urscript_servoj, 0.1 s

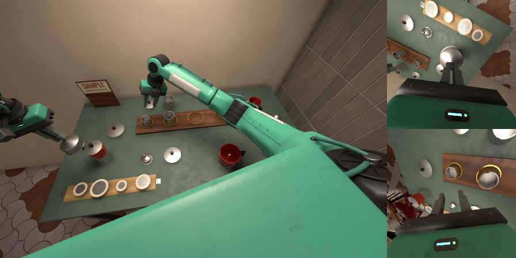R joints 55 13 -48 75 63 -91 44, 681 -10 185, 0 40 -92, 2 -92 -40, 35. L joints 98 64 -99 113 -82 80 -131, 528 302 292, 0 -16 -99, -2 99 -16, 7. Torso joints 786. Base. Camera 123 -24 716, 53 -21 -82, -36 -93 0
servoj([0.9637, 0.2201, -0.8342, 1.3043, 1.1074, -1.5872, 0.7645]) # right
rq_move(175) # right
servoj([1.7087, 1.1105, -1.7283, 1.9693, -1.4247, 1.3883, -2.2812]) # left
rq_move(238) # left
set_torso([0.786])
set_base([0.000, 0.000, 0.0000])

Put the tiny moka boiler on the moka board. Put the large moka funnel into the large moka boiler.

servoj([0.8924, 0.3186, -0.6843, 1.4434, 1.2836, -1.5617, 0.7408]) # right
rq_move(255) # right
servoj([1.6771, 1.0715, -1.6730, 1.9370, -1.2657, 1.2419, -2.2791]) # left
rq_move(255) # left
set_torso([0.787])
set_base([0.000, 0.000, 0.0002])
